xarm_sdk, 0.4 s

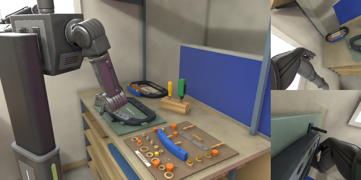R 480 6 51, 78 -38 -50, 44 90 0, 0, tips 14 32 90, 16 43 92, 5 37 54, -8 35 49, -18 34 44. L 383 402 488, 0 0 -100, -100 0 0, 81, tips 13 10 103, 18 -89 104, 3 -90 105, -11 -90 102, -24 -88 86. Base. Camera -530 -805 609, 79 52 -33, 54 -84 -2
right.set_servo_cartesian([480.1, 5.7, 50.7, -179.5, 60.2, 154.3])
right.set_gripper_position(0)
right.move_thumb(14.3, 31.6, 90.2)
right.move_index(16.4, 43.3, 91.6)
right.move_middle(5.4, 37.2, 54.4)
right.move_ring(-8.5, 35.5, 48.5)
right.move_little(-18.1, 34.1, 44.3)
left.set_servo_cartesian([382.9, 401.8, 488.0, -179.7, -0.2, -90.0])
left.set_gripper_position(850)
left.move_thumb(12.7, 10.4, 103.3)
left.move_index(17.7, -89.1, 104.2)
left.move_middle(3.3, -89.5, 105.2)
left.move_ring(-10.5, -90.1, 102.1)
left.move_little(-23.6, -87.9, 85.7)
base.move(0.0, 0.0, 0.0)

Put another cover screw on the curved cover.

right.set_servo_cartesian([479.9, 5.8, 46.9, -179.5, 60.2, 154.3])
right.move_thumb(14.9, 35.6, 88.2)
right.move_index(16.9, 39.5, 89.5)
right.move_middle(5.4, 37.4, 54.6)
right.move_ring(-8.5, 35.1, 49.2)
right.move_little(-18.2, 34.0, 44.9)
left.set_servo_cartesian([382.7, 401.6, 488.1, -179.7, -0.2, -90.0])
base.move(-0.1, -0.1, 0.0)
